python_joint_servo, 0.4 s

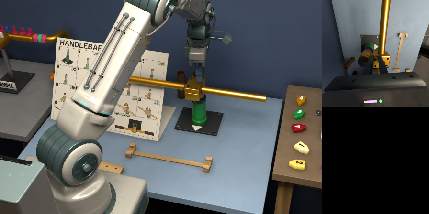R joints 28 42 20 88 -17 53 -99, 614 -148 1008, 0 -1 -100, -99 -12 0, 17. Torso joints 606. Base. Camera -553 -461 1860, 73 28 -63, 31 -95 -6
arm.servo_j([0.496, 0.735, 0.354, 1.539, -0.304, 0.918, -1.735])
arm.gripper.move(0.017)
torso.move(0.606)
base.move(0.000, 0.000, 0.000)

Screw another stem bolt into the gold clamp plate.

arm.servo_j([0.642, 0.787, 0.582, 1.543, -0.499, 0.956, -2.565])
